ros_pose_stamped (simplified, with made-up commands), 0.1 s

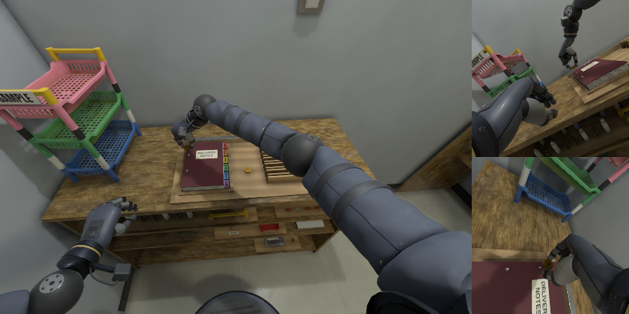R 660 108 95, 0 0 -100, 54 84 0, 10, tips 15 29 124, 15 63 125, 7 45 63, -10 43 56, -22 42 51. L 406 248 102, 55 -14 -82, -83 4 -56, 8, tips 15 -35 124, 21 -58 126, 4 -58 125, -12 -59 122, -28 -61 109. Base. Head -8 48. Camera 128 -10 612, 66 -9 -75, -13 -99 0
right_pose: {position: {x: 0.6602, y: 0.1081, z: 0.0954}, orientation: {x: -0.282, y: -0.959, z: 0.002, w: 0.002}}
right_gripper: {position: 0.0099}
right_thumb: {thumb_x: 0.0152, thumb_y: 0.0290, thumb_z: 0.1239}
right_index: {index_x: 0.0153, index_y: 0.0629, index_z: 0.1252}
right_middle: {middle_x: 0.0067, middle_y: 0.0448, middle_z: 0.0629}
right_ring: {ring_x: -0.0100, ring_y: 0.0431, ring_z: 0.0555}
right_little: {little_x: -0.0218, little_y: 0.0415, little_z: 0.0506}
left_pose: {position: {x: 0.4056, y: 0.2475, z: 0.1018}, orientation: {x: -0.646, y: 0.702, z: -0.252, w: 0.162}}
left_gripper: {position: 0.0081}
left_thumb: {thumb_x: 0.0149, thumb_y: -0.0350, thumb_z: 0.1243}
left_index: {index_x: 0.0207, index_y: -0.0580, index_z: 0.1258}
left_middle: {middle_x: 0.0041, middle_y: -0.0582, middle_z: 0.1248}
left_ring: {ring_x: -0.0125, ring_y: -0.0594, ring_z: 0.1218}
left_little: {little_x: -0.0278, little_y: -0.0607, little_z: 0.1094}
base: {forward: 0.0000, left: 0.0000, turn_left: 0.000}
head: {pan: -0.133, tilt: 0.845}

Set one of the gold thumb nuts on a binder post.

right_pose: {position: {x: 0.6607, y: 0.1077, z: 0.0830}, orientation: {x: -0.282, y: -0.959, z: 0.002, w: 0.001}}
right_gripper: {position: 0.0000}
right_thumb: {thumb_x: 0.0172, thumb_y: 0.0430, thumb_z: 0.1199}
right_index: {index_x: 0.0172, index_y: 0.0490, index_z: 0.1206}
right_middle: {middle_x: 0.0066, middle_y: 0.0443, middle_z: 0.0636}
right_ring: {ring_x: -0.0101, ring_y: 0.0434, ring_z: 0.0553}
right_little: {little_x: -0.0214, little_y: 0.0415, little_z: 0.0506}
left_thumb: {thumb_x: 0.0148, thumb_y: -0.0354, thumb_z: 0.1242}
left_index: {index_x: 0.0210, index_y: -0.0571, index_z: 0.1250}
left_middle: {middle_x: 0.0041, middle_y: -0.0581, middle_z: 0.1252}
left_ring: {ring_x: -0.0125, ring_y: -0.0600, ring_z: 0.1217}
left_little: {little_x: -0.0277, little_y: -0.0607, little_z: 0.1094}
base: {forward: -0.0001, left: 0.0000, turn_left: 0.000}
head: {pan: -0.132, tilt: 0.842}
